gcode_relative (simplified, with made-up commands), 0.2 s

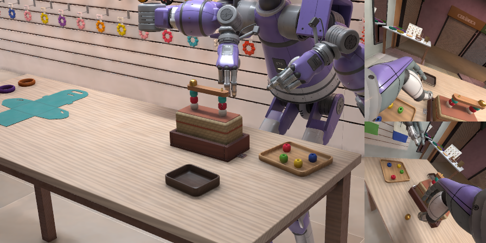R 419 58 146, 0 0 -100, 88 47 0, 34, tips 15 22 124, 23 71 125, 6 71 125, -10 40 66. L 513 259 226, 30 -76 -57, -93 -37 0, 22, tips 15 -21 125, 15 -73 125, 6 -44 74, -10 -40 66. Base. Camera 1856 1077 736, -71 -60 -36, -63 77 -5

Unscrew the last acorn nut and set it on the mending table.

T1 G91 G1 X3.2 Y-1.1 Z23.7 A-0.3 B-0.1 C-8.5 S33.6
T2 G91 G1 X0.0 Y0.0 Z0.0 A0.0 B0.0 C0.0 S22.3
